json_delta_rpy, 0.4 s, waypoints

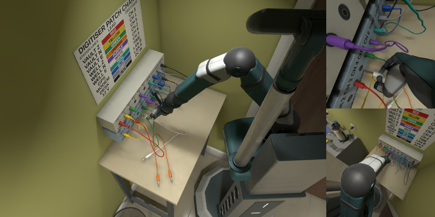R 235 554 977, -26 79 -55, 61 -31 -73, 2, tips 17 35 106, 18 58 109, 6 46 63. Base. Camera -418 452 2004, 57 2 -82, -3 -100 -4

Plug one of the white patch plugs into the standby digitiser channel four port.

{"arm": {"position": {"x": 0.3, "y": -0.1, "z": -0.4}, "grip": 0.00, "thumb": {"thumb_x": 2.1, "thumb_y": 10.1, "thumb_z": -4.9}, "index": {"index_x": 2.2, "index_y": -10.0, "index_z": -5.9}, "middle": {"middle_x": 0.0, "middle_y": 0.0, "middle_z": -1.0}}}
